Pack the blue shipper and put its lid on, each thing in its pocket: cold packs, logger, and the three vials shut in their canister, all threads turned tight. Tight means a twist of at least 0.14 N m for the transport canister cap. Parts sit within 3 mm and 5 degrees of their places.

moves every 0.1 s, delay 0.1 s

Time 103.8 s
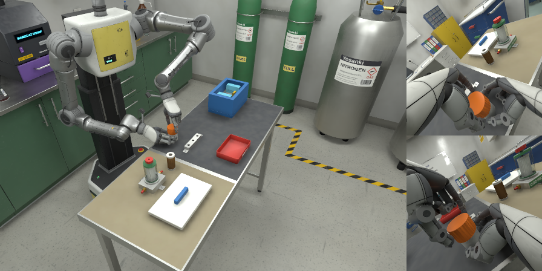C537 R460726545582542539543500410041t514520634i526577636m507577635r489547560e323708567 L461712546498600500427499568044t512491634i516409636m507453578r489456570e498608600

Rt501538488 L499501502501445499500t500499500
Rt501538488 L499500502501445499500
Rt501538488 L499500501501445499500
Rt501538488 L499500501501444499500e480516480
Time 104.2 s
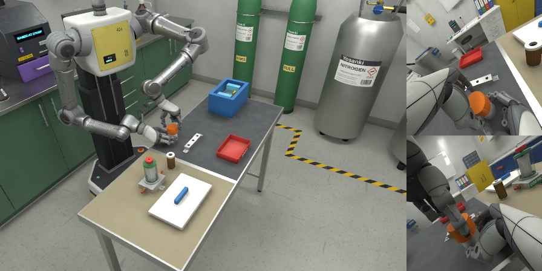C537 R460726545582542539543500410041t514520634i526577636m507577635r489547560e323708567 L461712546499600500400499496043t512490634i516409636m507453580r489456571e491621593

Rt501538488 L499500501501445499500e480499478
Rt501538488 L499499501500445499500e484497483
Rt501538488 L499499500500445499500e490505491
Rt501538488 L500499501500445500500
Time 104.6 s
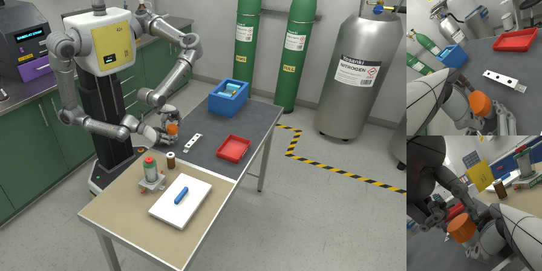C537 R460726545582542539543500410041t514520634i526577636m507577635r489547560e323708567 L461712546500600500433500426043t512490634i516409636m507453580r489456571e485622587

Rt501538488 L500500501500445500500
Rt501538488 L500500501500445500500
Rt501538488 L499500501500445500500
Rt501538488 L499500501499445500500
